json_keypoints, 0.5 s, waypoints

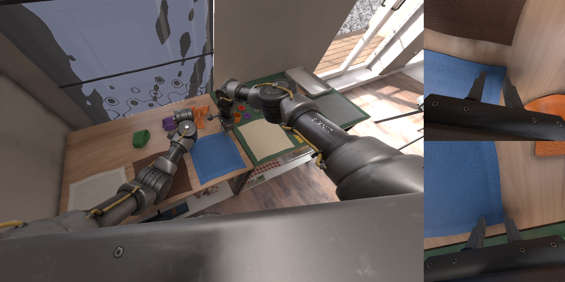R 620 -131 752, 0 0 -100, 96 28 0, 34. L 562 66 751, 0 0 -100, 96 28 0, 33. Base. Head -6 57. Camera 119 -7 1445, 54 -5 -84, -10 -99 0
{"right": {"points": [620.1, -130.6, 871.6, 594.1, -138.1, 751.6, 646.3, -123.0, 751.6]}, "left": {"points": [561.9, 66.2, 871.0, 587.5, 73.4, 750.9, 536.2, 58.5, 751.0]}, "base": [0.0, 0.0, 0.000], "head": [-0.100, 1.000]}

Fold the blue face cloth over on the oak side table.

{"right": {"points": [619.7, -130.7, 857.9, 593.7, -138.1, 737.9, 645.9, -123.0, 738.0]}, "left": {"points": [560.5, 64.8, 857.2, 586.1, 72.0, 737.2, 534.8, 57.1, 737.2]}}
